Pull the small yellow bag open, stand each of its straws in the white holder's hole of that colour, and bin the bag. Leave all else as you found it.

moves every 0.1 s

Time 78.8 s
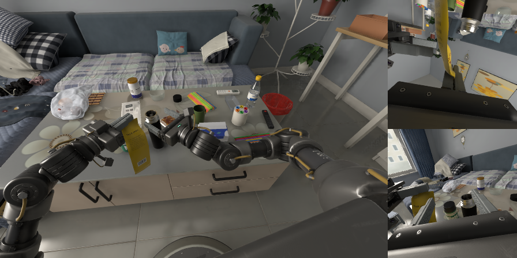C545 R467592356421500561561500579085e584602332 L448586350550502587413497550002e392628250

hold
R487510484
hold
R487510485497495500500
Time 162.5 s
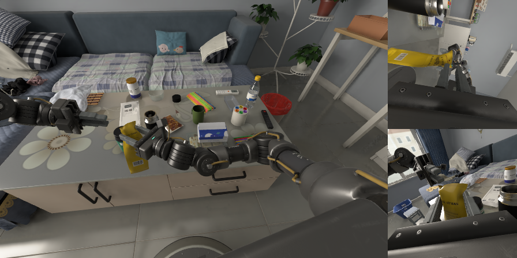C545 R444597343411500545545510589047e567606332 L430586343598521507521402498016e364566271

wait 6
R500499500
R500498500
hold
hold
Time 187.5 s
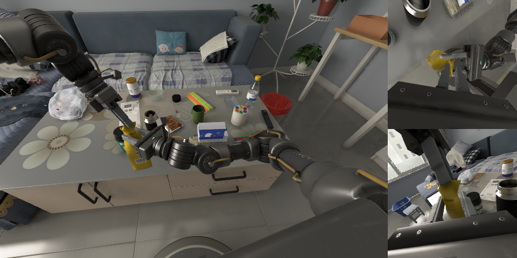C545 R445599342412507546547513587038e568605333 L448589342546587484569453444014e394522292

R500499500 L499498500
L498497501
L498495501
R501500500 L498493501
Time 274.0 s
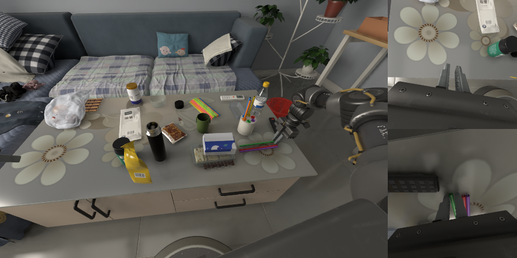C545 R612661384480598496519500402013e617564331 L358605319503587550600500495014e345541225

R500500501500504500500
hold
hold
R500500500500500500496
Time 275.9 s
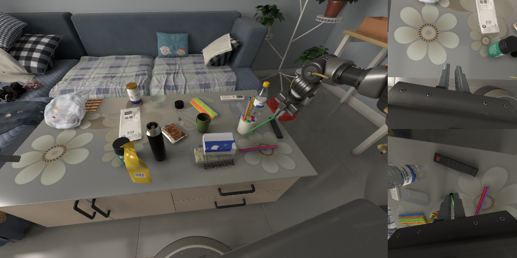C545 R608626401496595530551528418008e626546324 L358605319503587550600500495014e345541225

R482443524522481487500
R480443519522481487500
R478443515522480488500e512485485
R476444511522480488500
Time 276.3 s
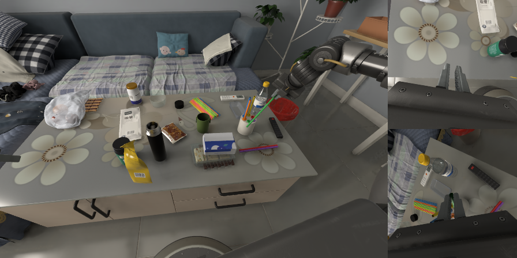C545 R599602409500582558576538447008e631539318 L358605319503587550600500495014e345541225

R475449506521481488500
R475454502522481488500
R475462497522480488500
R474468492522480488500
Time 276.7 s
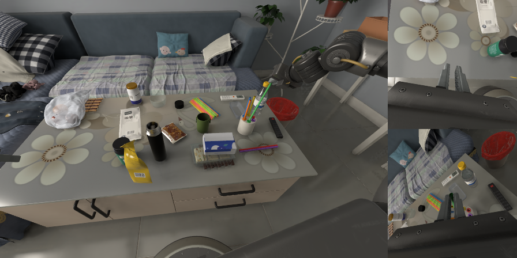C545 R589584409493561579593533482008e637538311 L358605319503587550600500495014e345541225

R474475488522480488500
R474481485522480488500
R476486482522480488500
R478490480522480488500
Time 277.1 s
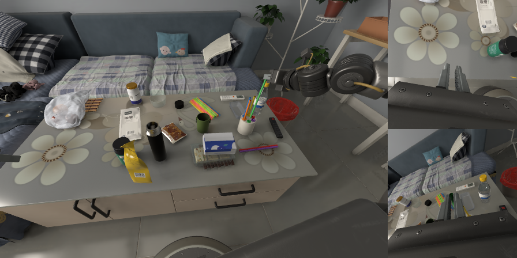C545 R579576402478537590597516517008e644545302 L358605319503587550600500495014e345541225

R483498483521481489500
R490507489518484491500
R497519495512490494500
R500526499
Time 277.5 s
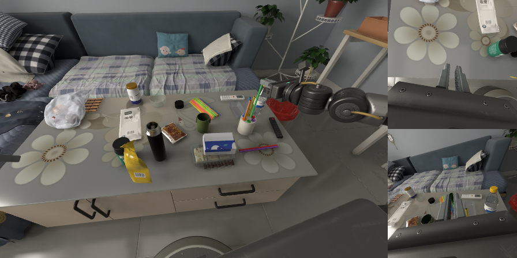C545 R575580398465521591593500536008e649552295 L358605319503587550600500495014e345541225

R500519500
hold
R500501500
hold
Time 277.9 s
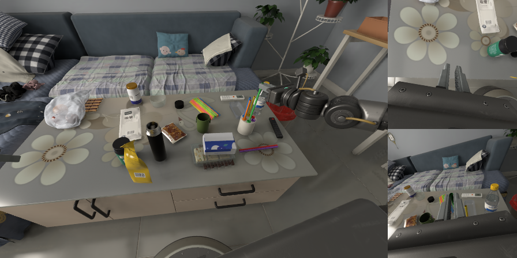C545 R575584398465520591593500536008e648553296 L358605319503587550600500495014e345541225

hold
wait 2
R500501501
R499503503
R499504503499500500500
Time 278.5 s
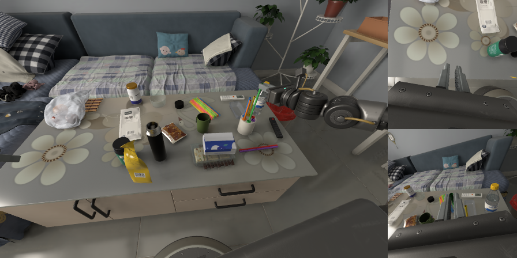C545 R575584399465520591593500536008e648553296 L358605319503587550600500495014e345541225

R500504501
R500504500
R500506500
R500507500
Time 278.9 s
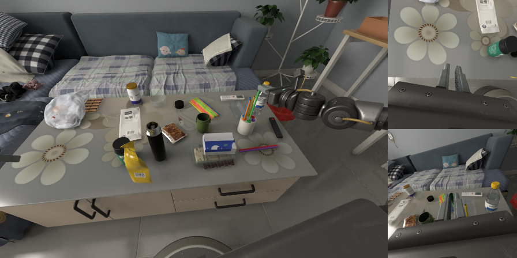C545 R575586399465521591593500536008e648553297 L358605319503587550600500495014e345541225

R500506500
hold
R500502500
hold
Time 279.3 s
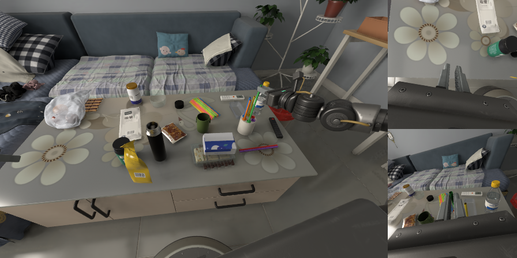C545 R575588399465521591593500536008e647554297 L358605319503587550600500495014e345541225

hold
hold
R500498500
R500496500
R500494501
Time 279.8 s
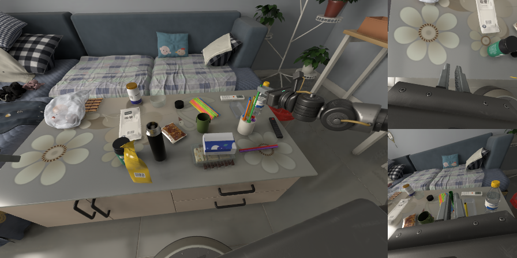C545 R575587399465521591593500536008e647554297 L358605319503587550600500495014e345541225

R500496502501500500500
R500499502
R500502501
R500504500
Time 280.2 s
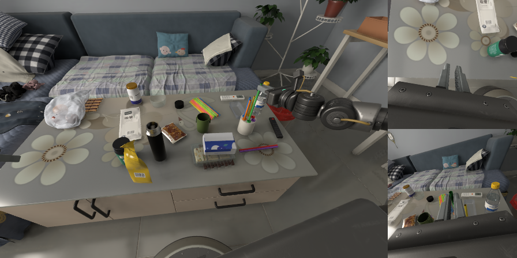C545 R575587400465520591593500536008e647554297 L358605319503587550600500495014e345541225

R500506500
R500507500
R500506500
R500503500
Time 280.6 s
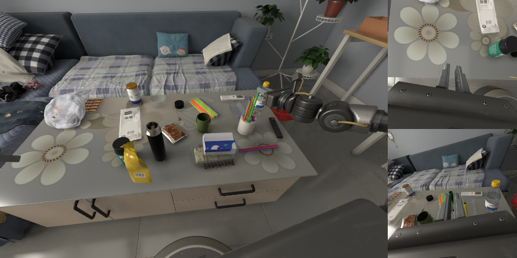C545 R575589400464520591593500536008e647554298 L358605319503587550600500495014e345541225

hold
hold
R500519500
R500537500
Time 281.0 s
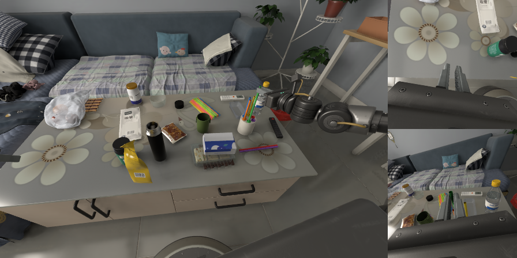C545 R575591400464520591593500536008e646555299 L358605319503586550600500495014e345541225

R500549500499500500500
R500545499
R500528499
R500511499
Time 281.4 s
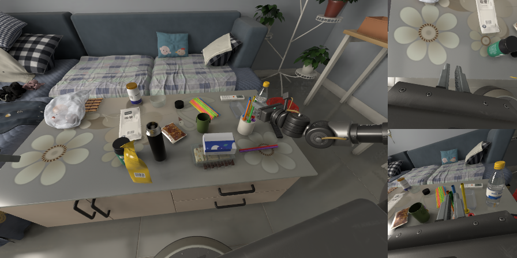C545 R575609400464521591593500537008e643559305 L358605319503587550600500495014e345541224

R500501500
hold
hold
R500500500500500500505
hold
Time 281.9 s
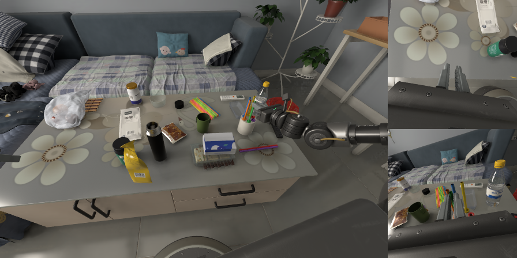C545 R575609400464521591593500536008e642559305 L358605319503587550600500495014e345541225

hold
hold
hold
hold
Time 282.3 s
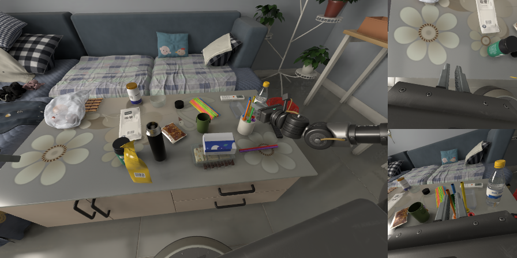C545 R575609400464521591593500536013e642559305 L358605319503587550600500495014e345541225

R504496492
R512490479498501501500
R519493474493506504500
R520504481485514508500
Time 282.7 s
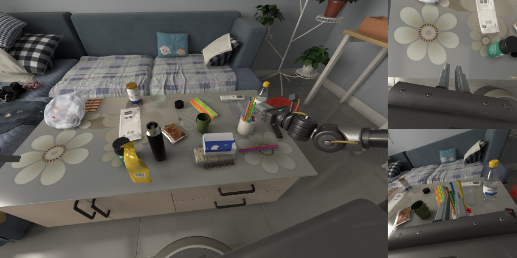C545 R579607393467524591594503533013e647558298 L358605319503587550600500495014e345541225

R520517491479519512500
R520523495477520513500
R522524495476521513500
R522524495476521513500
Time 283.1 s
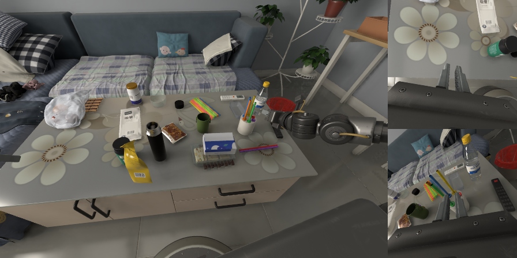C545 R587615390485547587597526502013e648556296 L358605319503587550600500495014e345541225

R524526494476521513500
R526530492475522513500
R528532491475522513500
R528532491476522513500
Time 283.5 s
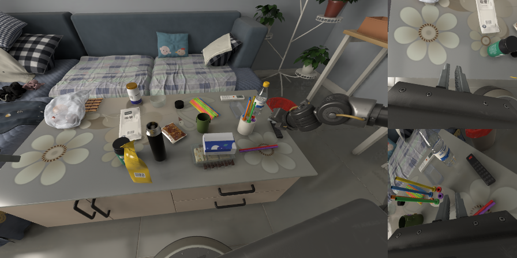C545 R598626387498572569585538463013e645553301 L358605319503587550600500495014e345541225

R527533490476521513500
R526532490475521513500
R525530490476521513500
R525530490476521513500
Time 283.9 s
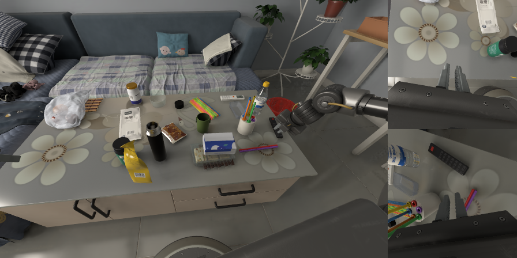C545 R608639383499591542562533429013e641553307 L358605319503587550600500495014e345541225

R522527490476521513500e484500522
R517521491476521513500e480499527
R511514492476521513500e476503530
R509512492476521513500
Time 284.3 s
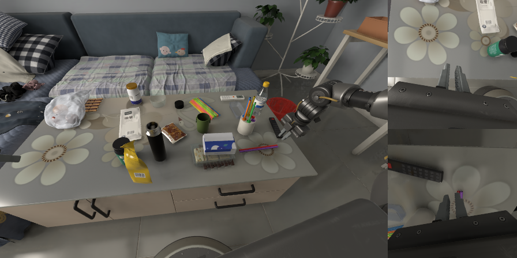C545 R616648380488599511532514406013e634554317 L358605319503587550600500495014e345541225

R505508494482516510500
R502504498491508505500
hold
hold
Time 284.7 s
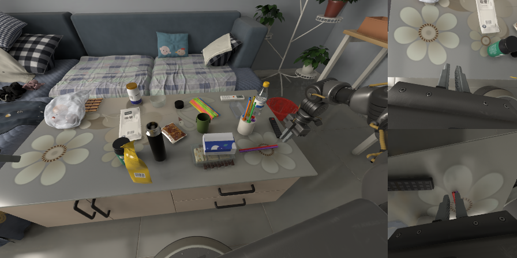C545 R617650378479598496517500401013e627557324 L358605319503587550600500495014e345541225

hold
R500512499500501500500
R499524499
R499527498
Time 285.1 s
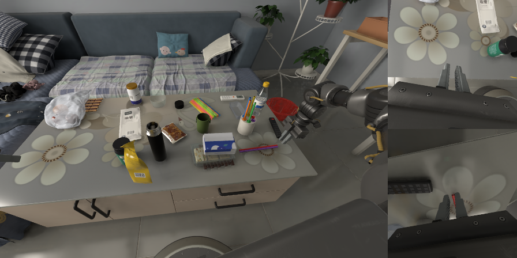C545 R617655378480598497516500401013e626559325 L358605319503587550600500495014e345541225

R498520499
R495510499
R492503499
R494500499
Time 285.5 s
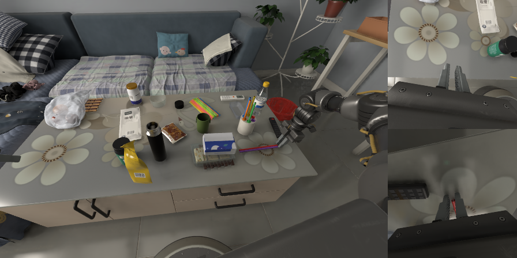C545 R615661377479598496516500401013e625562325 L358605319503587550600500495014e345541225

R498500500
R499500504
R498500509
R499500510500499500500
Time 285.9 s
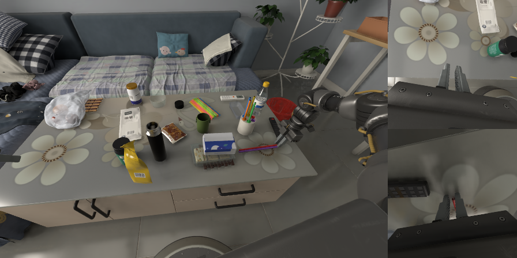C545 R614661379480598497516500401013e623563326 L358605319503587550600500495014e345541225

R499500508
R499500504
R497500501
R494500499
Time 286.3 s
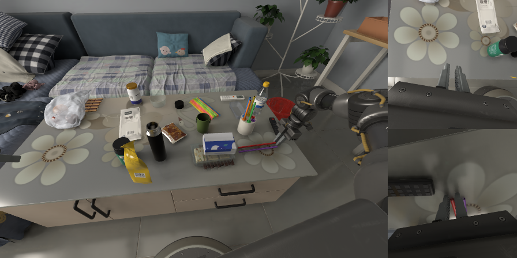C545 R613661381479598496517500401013e621563328 L358605319503587550600500495014e345541225

R492499498
R492499499
R493500499
hold
